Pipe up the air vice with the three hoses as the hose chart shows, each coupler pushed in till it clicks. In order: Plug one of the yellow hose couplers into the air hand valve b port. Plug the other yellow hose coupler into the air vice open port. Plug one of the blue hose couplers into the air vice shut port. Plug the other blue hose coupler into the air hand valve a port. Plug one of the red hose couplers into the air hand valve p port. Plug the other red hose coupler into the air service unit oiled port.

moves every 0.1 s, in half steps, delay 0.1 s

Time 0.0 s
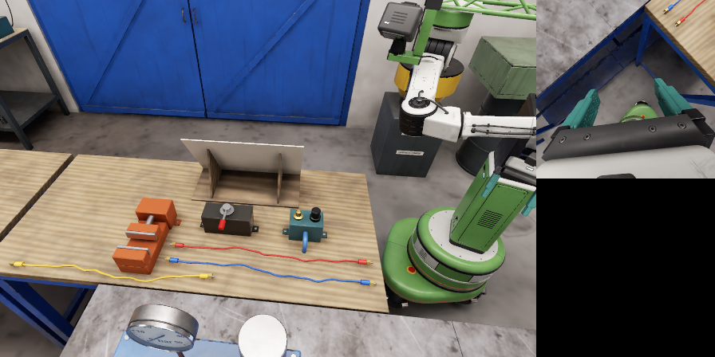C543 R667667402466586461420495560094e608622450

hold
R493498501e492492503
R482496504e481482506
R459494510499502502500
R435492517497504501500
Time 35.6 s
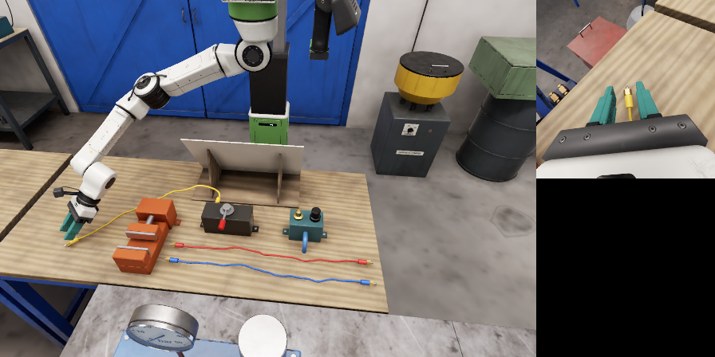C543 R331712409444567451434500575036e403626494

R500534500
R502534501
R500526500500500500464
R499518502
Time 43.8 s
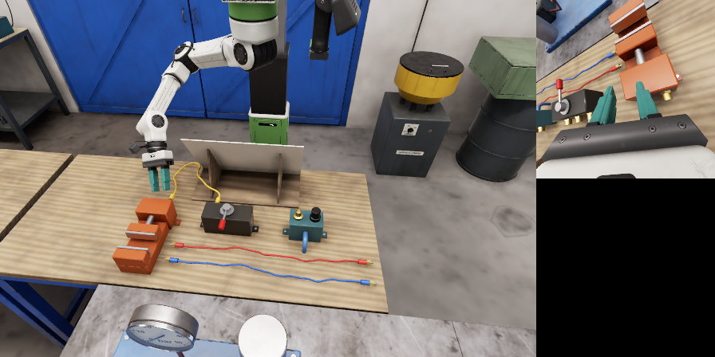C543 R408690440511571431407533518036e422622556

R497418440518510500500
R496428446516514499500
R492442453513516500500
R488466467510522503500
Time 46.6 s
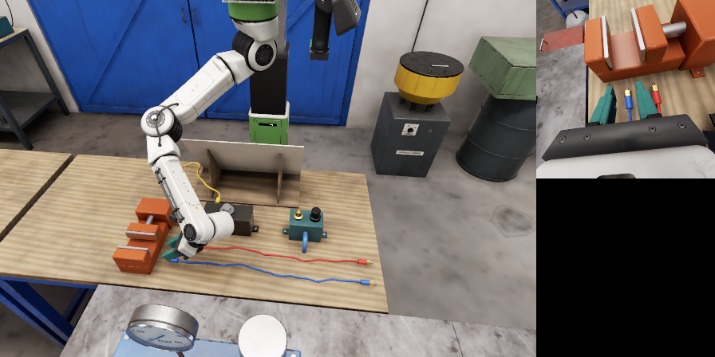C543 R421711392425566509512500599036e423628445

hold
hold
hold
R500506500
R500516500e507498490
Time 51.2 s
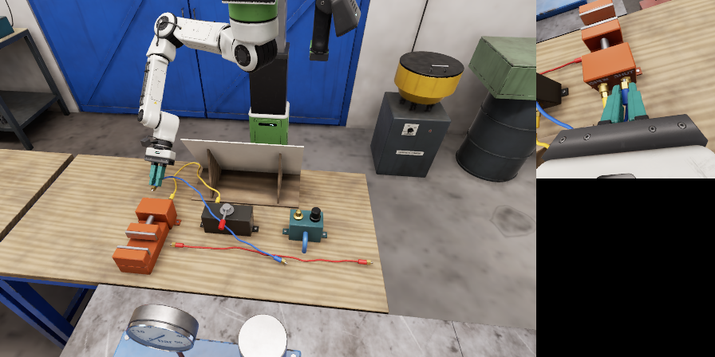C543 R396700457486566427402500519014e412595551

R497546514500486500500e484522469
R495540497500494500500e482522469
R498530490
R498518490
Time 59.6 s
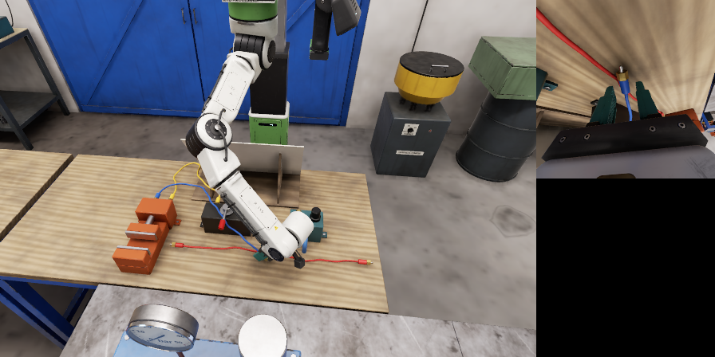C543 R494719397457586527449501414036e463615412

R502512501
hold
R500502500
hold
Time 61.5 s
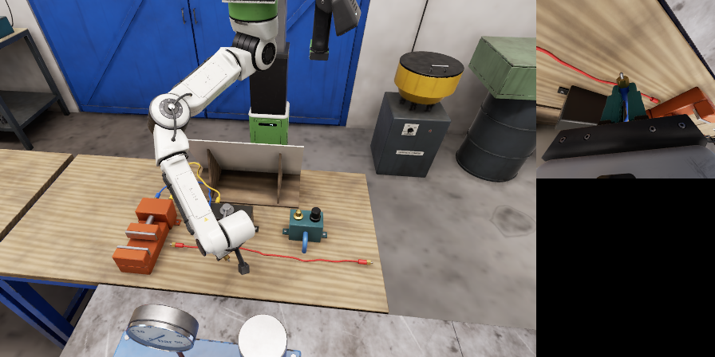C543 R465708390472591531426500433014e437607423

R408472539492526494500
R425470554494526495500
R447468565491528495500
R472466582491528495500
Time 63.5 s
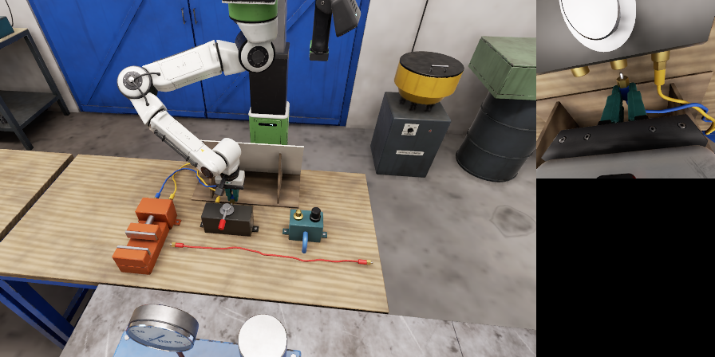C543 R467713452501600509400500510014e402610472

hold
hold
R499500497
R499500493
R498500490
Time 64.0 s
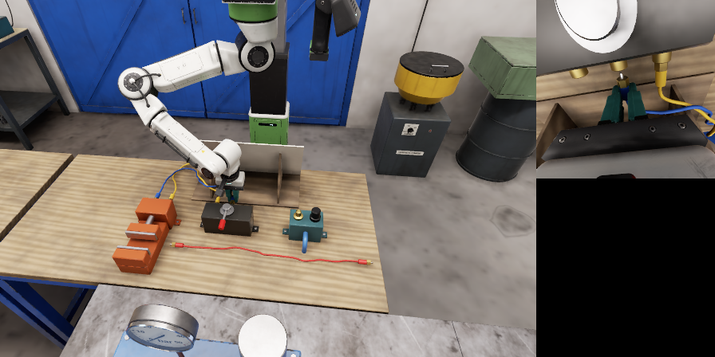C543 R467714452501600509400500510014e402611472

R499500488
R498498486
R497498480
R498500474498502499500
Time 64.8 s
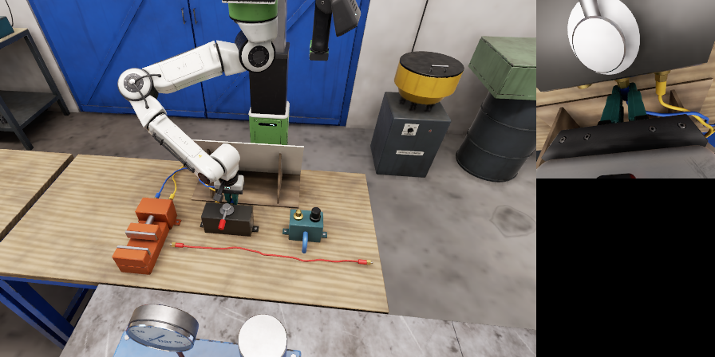C543 R467714448502599512401500510014e403610469

R497500496
R498500504
R499498506
R500498509
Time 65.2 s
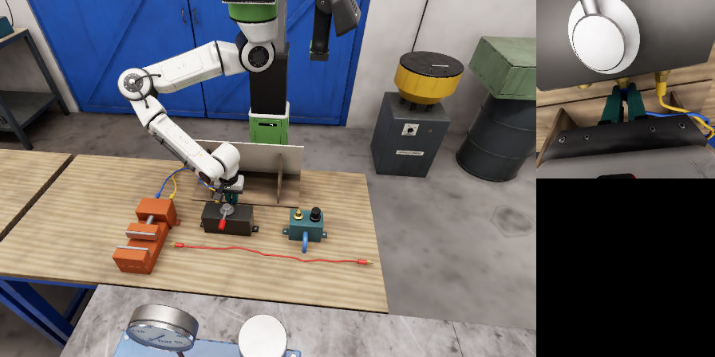C543 R467714448501600509401500510014e403610470

hold
hold
R500498504502500501522
R499498502
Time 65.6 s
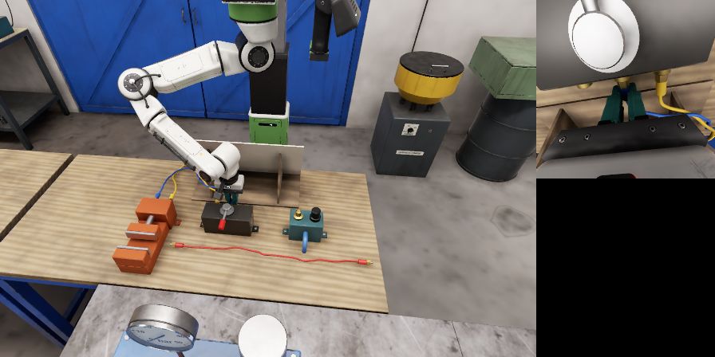C543 R467714448501600508400500510014e402610471

hold
hold
hold
hold
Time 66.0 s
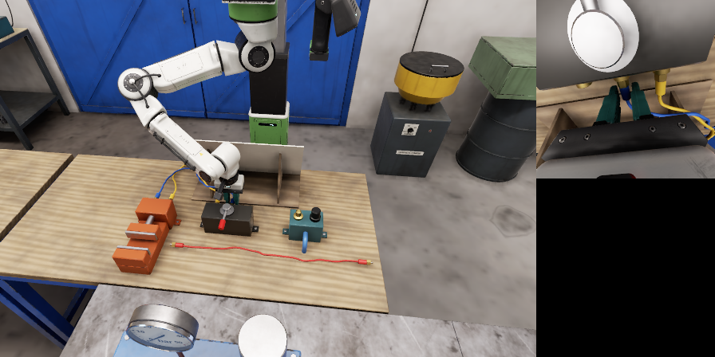C543 R467714448501600509400500510023e402610470

hold
hold
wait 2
R500488500
R497478501500504500500
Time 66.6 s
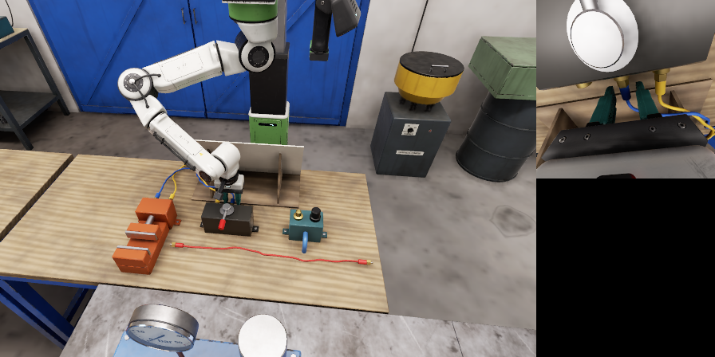C543 R467714448501600509401500510036e402610470

R489466504500510500500
R484460505500516500500
R474456507500524500500
R467456508503532499500
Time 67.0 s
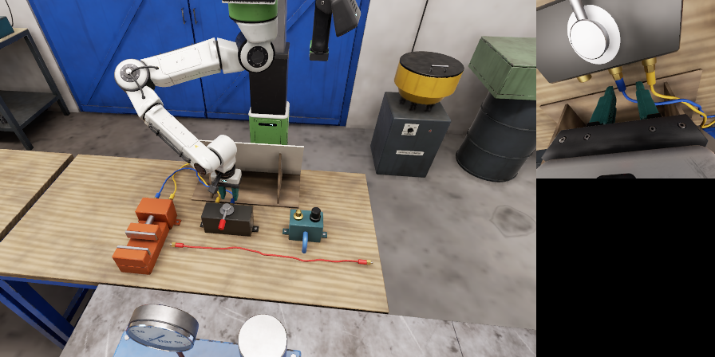C543 R464706449502600508402500519036e401605474

R461462502503536499500
R461470493500538500500
R458476481499538502500
R455478473499538502500
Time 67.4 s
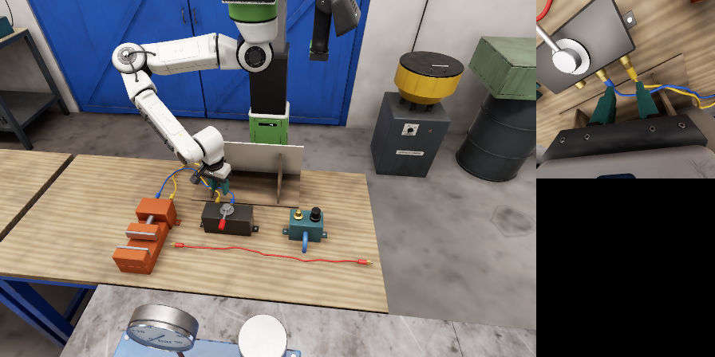C543 R456699448504600508410500544036e397598485

R456482464499538502500
R457484460497538501500
R456486458497538501500
R454486459497538501500
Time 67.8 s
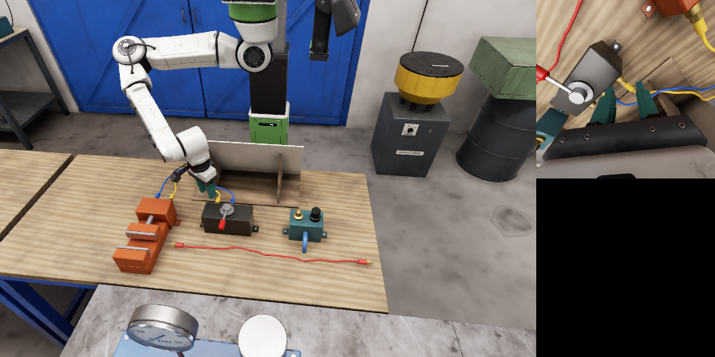C543 R447695441505600506426500568036e397595490

R456492458499538502500
R459500457499538502500
R465512453499538502500
R468524452500538500500e503538490
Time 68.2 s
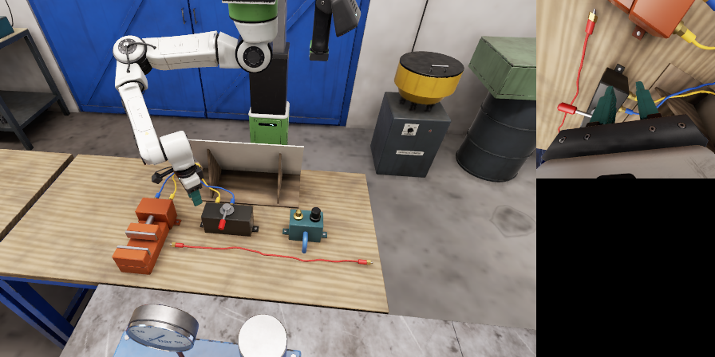C543 R439694433506600504445500584036e397595491

R474536451498538499500e506542480
R475542452498538499500e508544475
R476546450500538500500
R476544450500538500500
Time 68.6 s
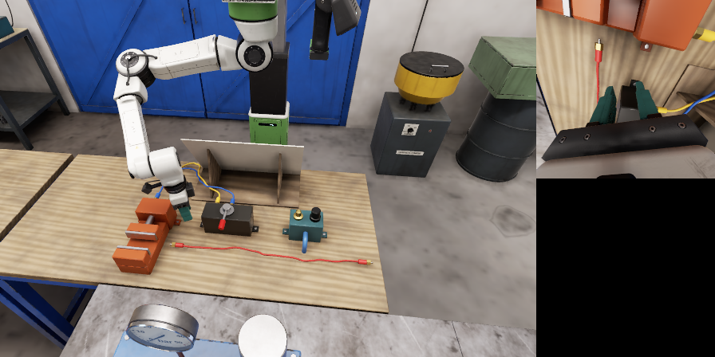C543 R432702421507600502474500597036e398603487

R476542450500536500500
R477536452498536499500
R480528460498530499500
R484522469500524500500
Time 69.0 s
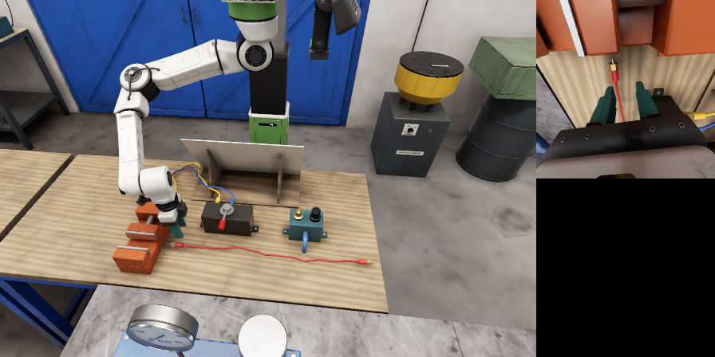C543 R427711411509600500501500600036e400612481

R490516479500516500500
R496512489500508500500
R497506496
hold
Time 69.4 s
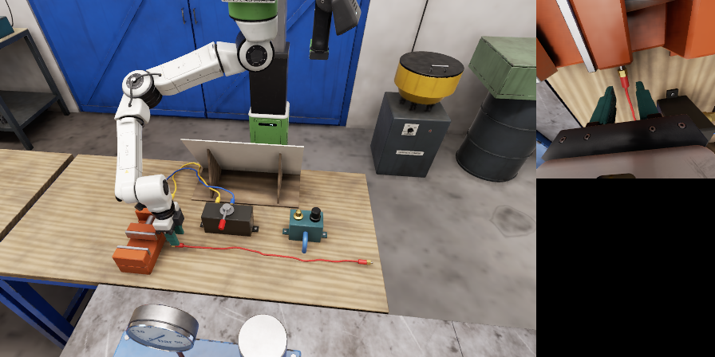C543 R425714407509600500511499599036e402616478

hold
hold
R500506500
R500516500
R503528499
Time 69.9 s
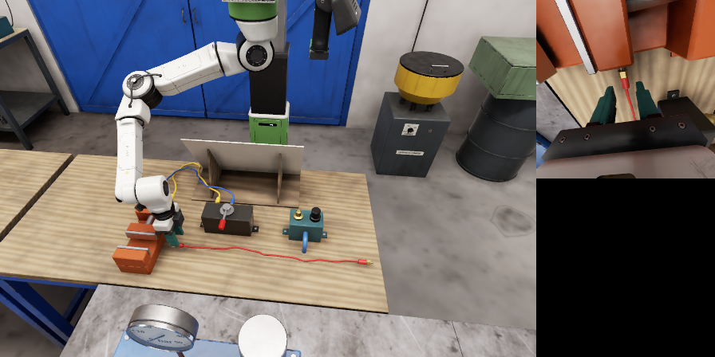C543 R425715407509600499511500599036e402616477

R503534499
R500532500
R500526500500500500464
R500518500
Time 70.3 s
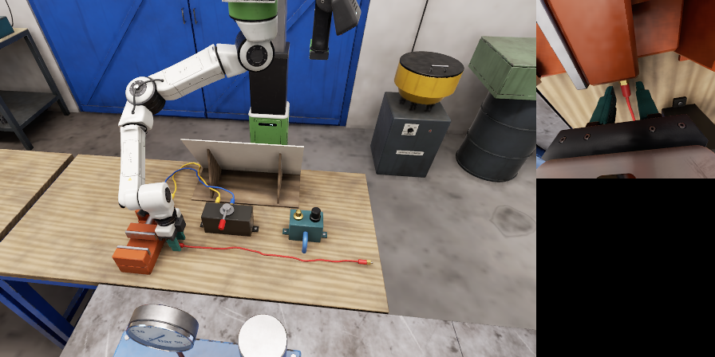C543 R425722407509600500511500599036e404620476

R500512500
hold
hold
hold
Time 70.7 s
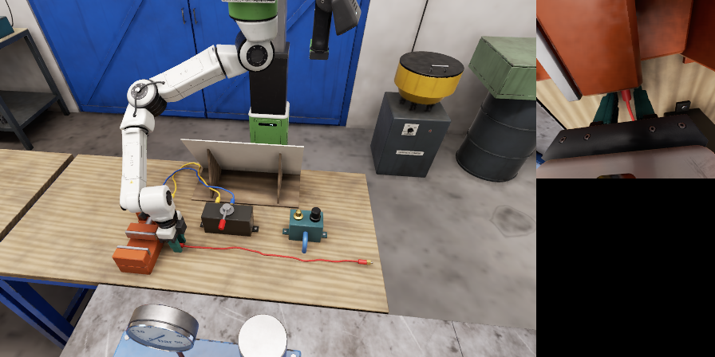C543 R425724406509600499511500599024e404622476

hold
hold
hold
hold
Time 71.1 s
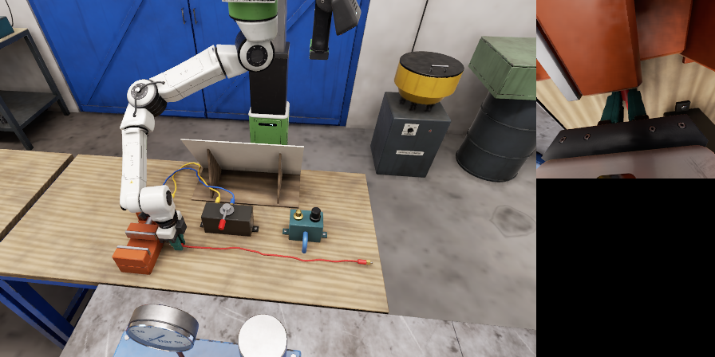C543 R425724407509600500511500599014e404622476

R501488498
R501474494499498502500
R504456484499492502500
R506440471500486504500
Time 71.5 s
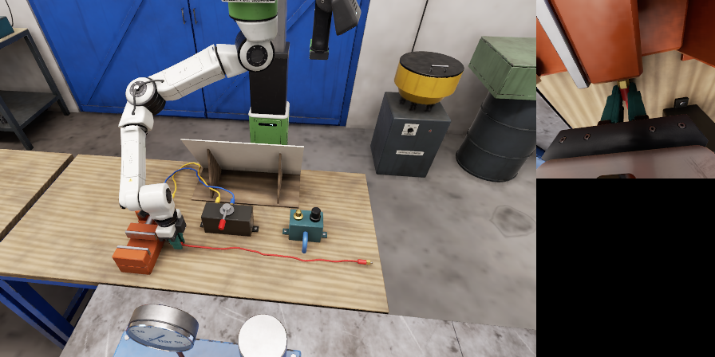C543 R425720406508600499510500600014e404621476

R511426456499480506500
R516416443499474506500
R518416442501470507500
R520418447501468507500
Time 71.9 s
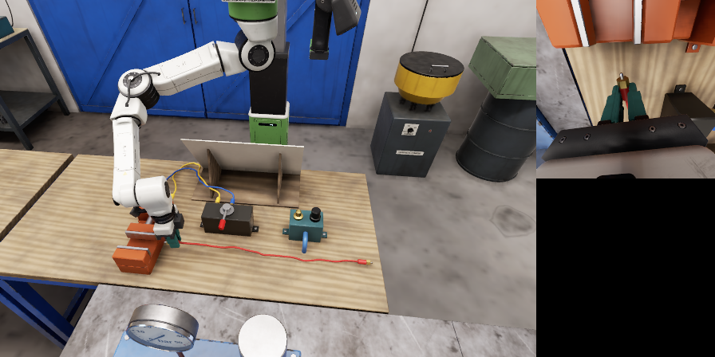C543 R428704395504600500493501600014e403611468

R528426472499466506500
R538432501500466504500
R545440534502466501500
R552446560502464496500
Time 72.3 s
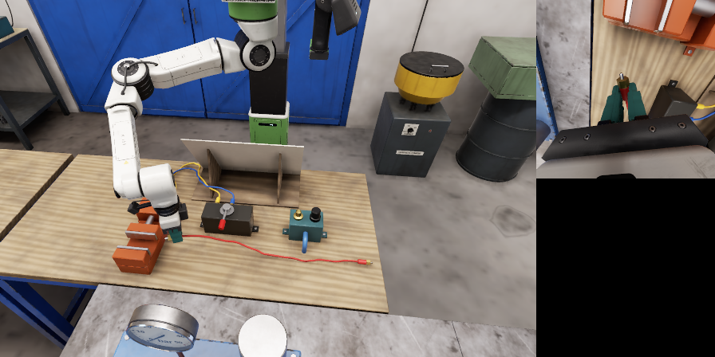C543 R434689392499600500469500595014e404600462

R556450576502464496500
R559450582504464497500
R558450584505464496500e487466538
R558452584505464496500e487472538
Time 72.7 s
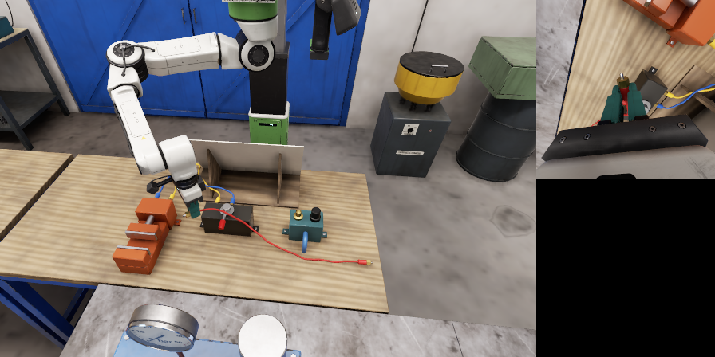C543 R445680405501600501448499585014e401591468

R558454584505464496500e490472533
R558460579505464496500e496470521
R555482573503464495500
R552508565502464496500
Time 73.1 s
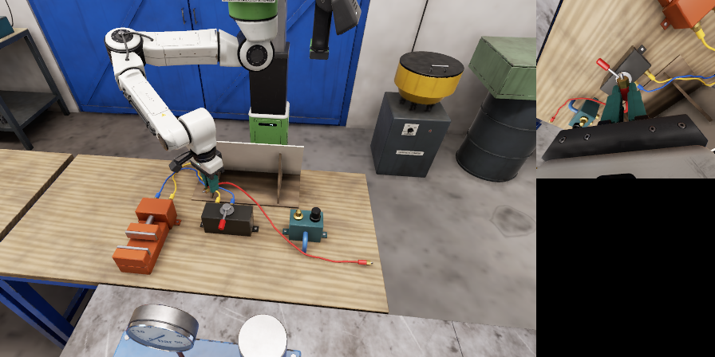C543 R459669425503600504425500566014e400584475

R551542555504464497500
R548568547503466499500
R546584541503466499500
R544588541503466499500
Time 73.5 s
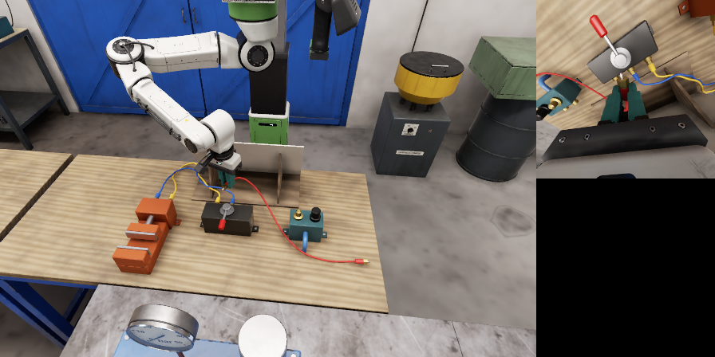C543 R469680436503600506410500544014e400589471

R544590542501466498500
R540586545501466498500
R534580544500470500500
R526574538502476501500
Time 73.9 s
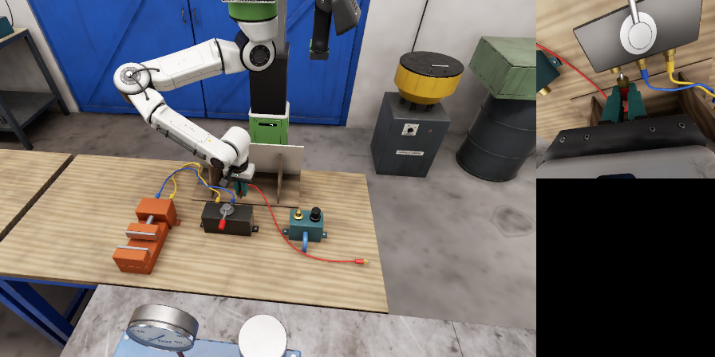C543 R478699445502600508402500520014e404604463

R518562527502484501500
R510550516500492500500
R504536506
R501522503
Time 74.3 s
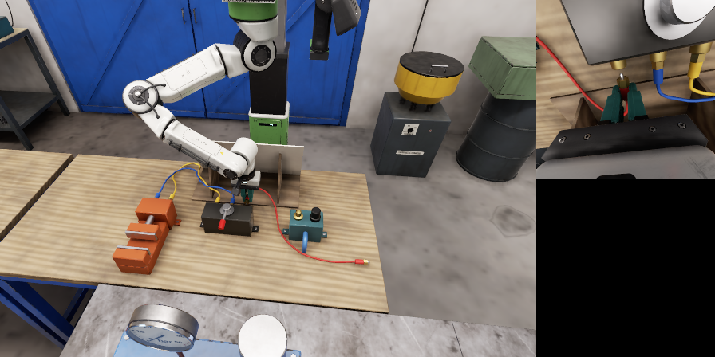C543 R481712450501600509401500510014e408615459

R500508500
hold
hold
R500500496
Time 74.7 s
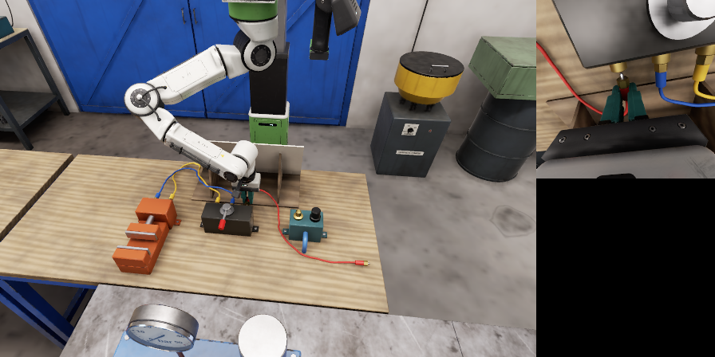C543 R481714450501600509401500510014e409617459

R499500493
R500500491
R501498489
R500498487
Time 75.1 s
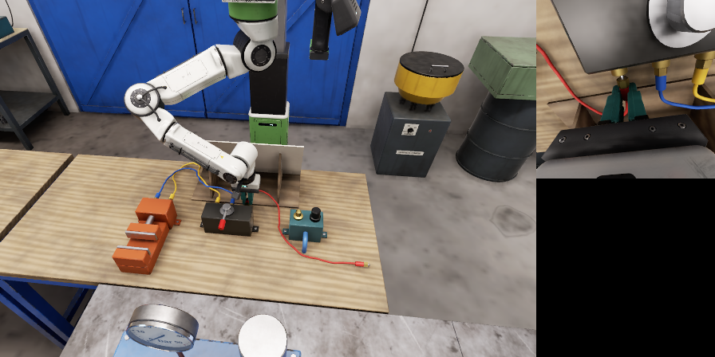C543 R481714449501600509401500511014e409617459

R497498479
R497498471
R495498466
R495500466
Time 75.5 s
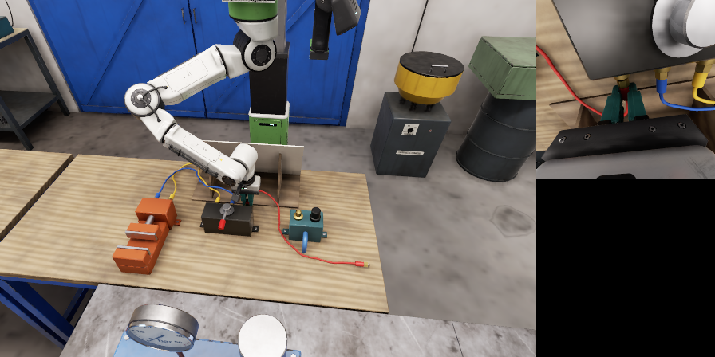C543 R481714446501599511401500510014e410616457

hold
R496500482
R497500492
R498500499
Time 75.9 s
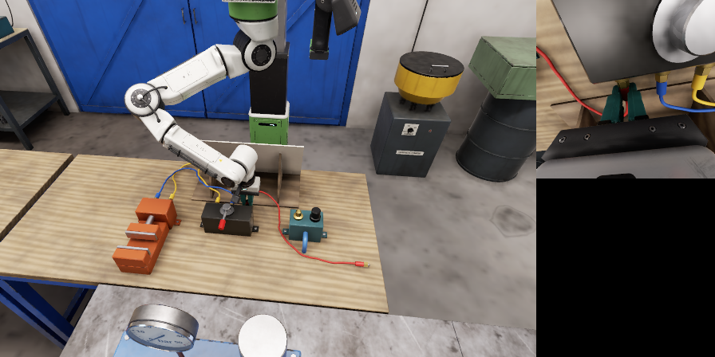C543 R481714446501599511401500510014e410616457

R500498504496500500500
hold
hold
R499498502500500500522
R498498499
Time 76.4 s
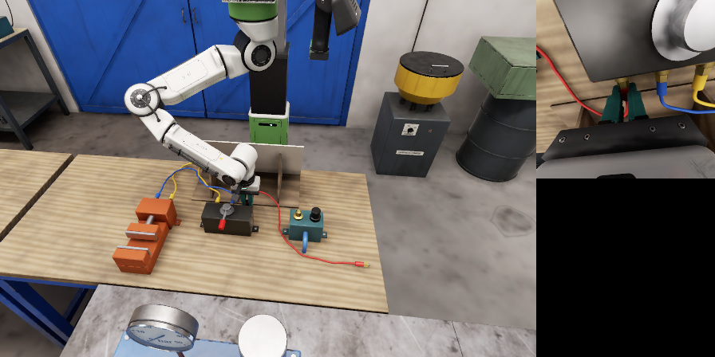C543 R481714446501600509401500510014e409616458

hold
hold
R498498499
hold
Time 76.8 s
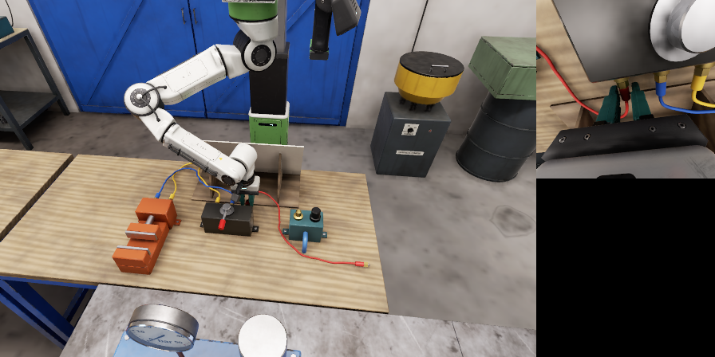C543 R481714446501600509400500510023e409616458

hold
hold
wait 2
R503488499
R505474498500496500500
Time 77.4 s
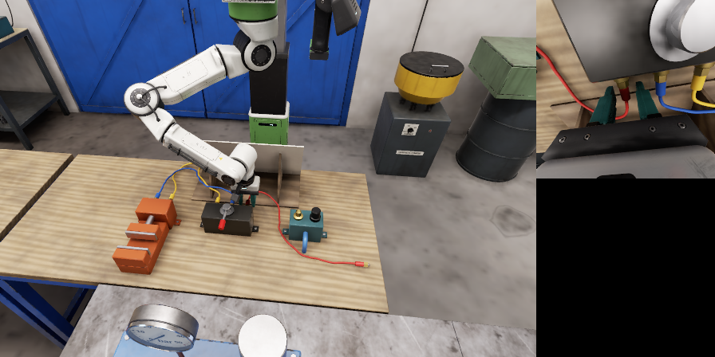C543 R481714446501600509401500510036e409616458

R511458496497490501500
R519446494496484500500
R530434490496476500500
R539430486494468499500
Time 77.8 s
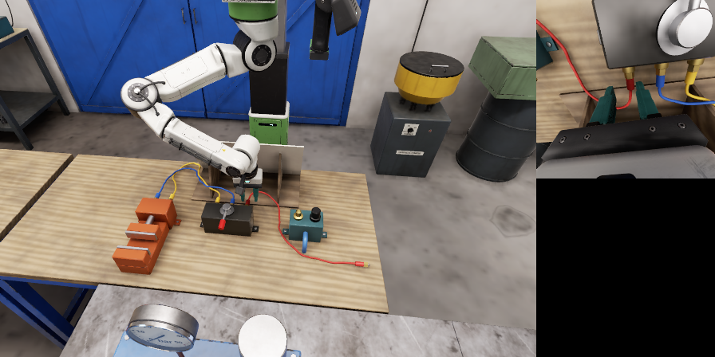C543 R484704445501600506400500501036e410611455

R548436477492464498500
R555444467490464497500
R562456453488464496500
R566464441487464495500
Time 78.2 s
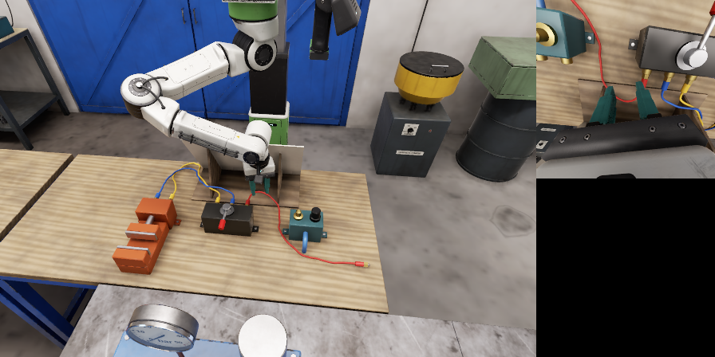C543 R495691439501600500403501475036e416603443

R569472434488464494500
R571474431488464494500
R572478429486464493500
R574480430487464491500
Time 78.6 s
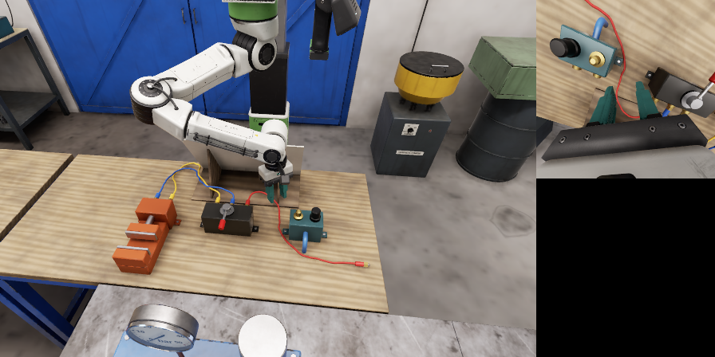C543 R509685425506599492413501450036e427599431

R577490432488464492500
R579500433488466492500
R584510437490466488500
R585518440490464488500
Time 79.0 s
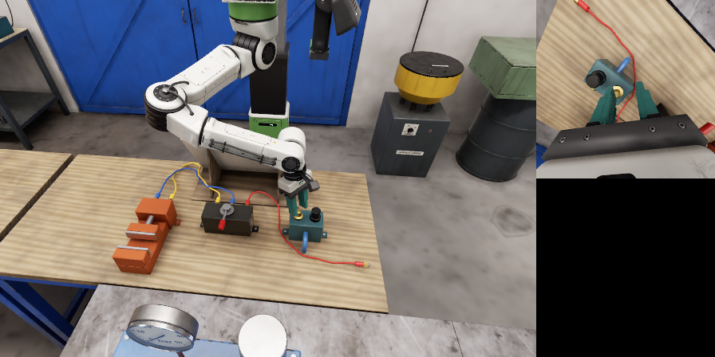C543 R526684411515598486429501429036e438598422

R584524442490464488500
R585528442489464486500
R584532449490464484500
R583538457490466484500
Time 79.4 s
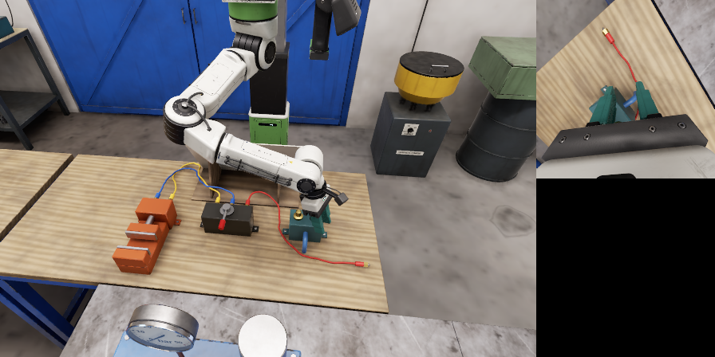C543 R544689398528595485451501413036e449604416

R582544467492468480500
R579550477493468478500
R576556483494470477500
R572558487494472477500
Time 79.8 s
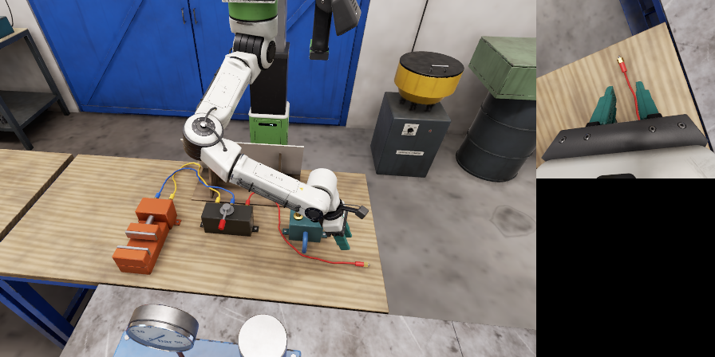C543 R562698391543589489473501404036e459616414

R561556491494476481500
R548552493497480485500
R531540496496488489500
R514528498498494495500
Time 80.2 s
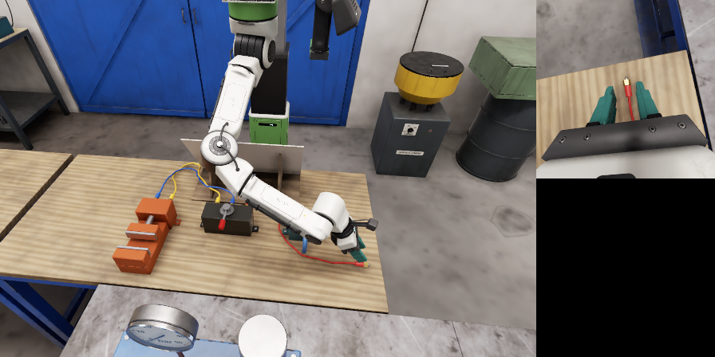C543 R574710389556583495490501400036e468631417

R504514500499498497500
hold
hold
hold
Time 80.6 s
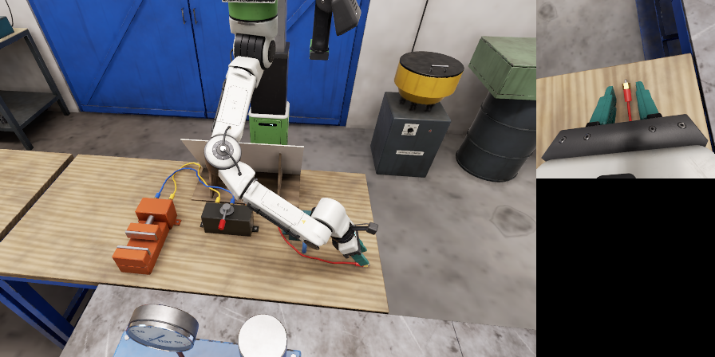C543 R575712389557582495492500400036e469635419

R499508502
R501516503
R501526503500502500500
R499532502
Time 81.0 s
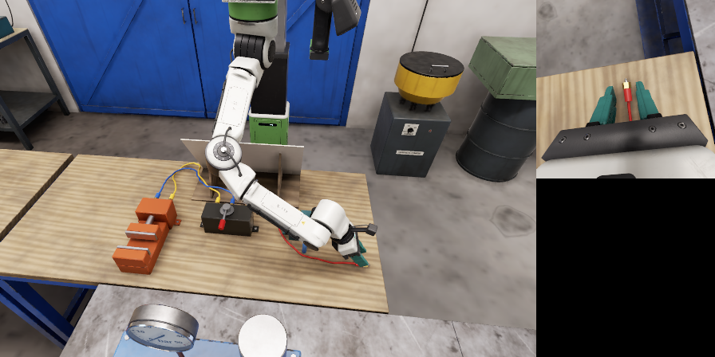C543 R575715389557582495491500400036e470636419

R500534500500502500500
R502528501500502500464
R500518500
R499510502
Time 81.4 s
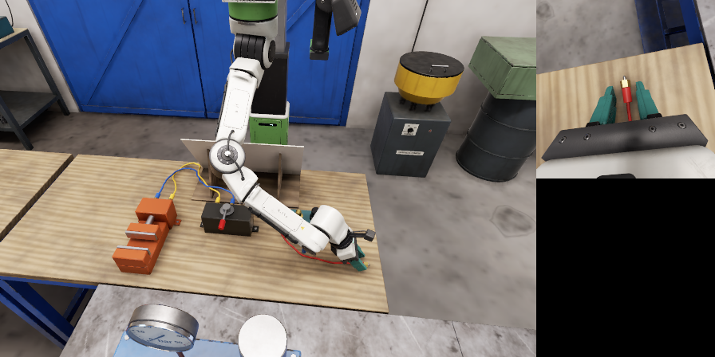C543 R575721389557582494490500401036e472640421

R500504500
hold
hold
hold
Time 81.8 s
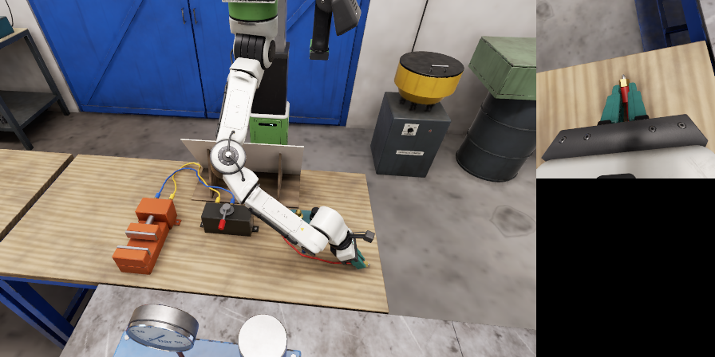C543 R575722389557582494490500401014e472641421

hold
hold
hold
R498490499
